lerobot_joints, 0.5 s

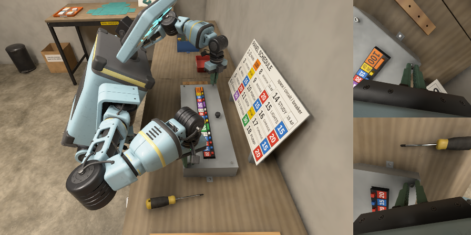R joints 105 110 -55 133 106 -98 106, 286 -466 935, 1 0 -100, -98 -17 -1, 18. L joints 151 3 -113 71 123 -82 167, 554 -8 952, 0 1 -100, 96 28 0, 8. Torso joints 312. Base. Camera 160 -884 1565, 15 72 -68, 97 -23 -2
{"right_j1.pos": 105.1, "right_j2.pos": 109.7, "right_j3.pos": -55.3, "right_j4.pos": 132.9, "right_j5.pos": 106.2, "right_j6.pos": -98.1, "right_j7.pos": 106.2, "right_grip.pos": 16, "left_j1.pos": 151.0, "left_j2.pos": 3.0, "left_j3.pos": -112.7, "left_j4.pos": 71.4, "left_j5.pos": 123.1, "left_j6.pos": -81.9, "left_j7.pos": 166.7, "left_grip.pos": 7, "t1.pos": 312.1, "forward.pos": 0.0, "left.pos": 0.0, "turn_left.pos": 0.0}

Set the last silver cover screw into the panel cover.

{"right_j1.pos": 110.2, "right_j2.pos": 108.6, "right_j3.pos": -59.2, "right_j4.pos": 132.7, "right_j5.pos": 105.8, "right_j6.pos": -100.0, "right_j7.pos": 42.6, "right_grip.pos": 16, "left_j1.pos": 150.1, "left_j2.pos": 3.1, "left_j3.pos": -113.0, "left_j4.pos": 72.1, "left_j5.pos": 122.4, "left_j6.pos": -80.9, "left_j7.pos": 167.0, "left_grip.pos": 0, "t1.pos": 312.5, "forward.pos": -0.1, "left.pos": 0.0, "turn_left.pos": 0.0}
